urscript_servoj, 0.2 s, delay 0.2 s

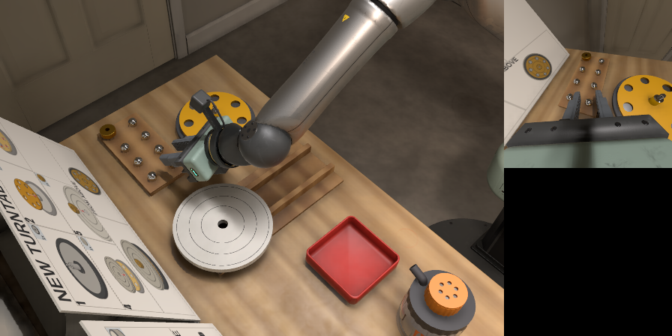R joints 56 51 40 89 -106 52 -70, 608 -456 872, 28 -76 -59, -94 -35 0, 28. Torso joints 421. Base. Camera 894 94 1622, -39 -46 -80, -76 65 0
servoj([0.9724, 0.8877, 0.6998, 1.5486, -1.8515, 0.9162, -1.2187])
rq_move(191)
set_torso([0.421])
set_base([0.000, 0.000, 0.0000])

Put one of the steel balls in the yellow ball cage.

servoj([0.9684, 0.9296, 0.6923, 1.5434, -1.9009, 0.9183, -1.1805])
